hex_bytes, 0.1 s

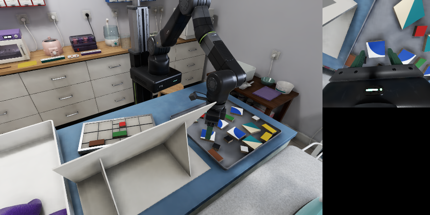R 204 499 533, 0 100 0, 32 0 95, 67. Base. Camera 541, 0 58 81, 100 -1 0

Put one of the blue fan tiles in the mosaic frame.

7FF803832800800800632800800800
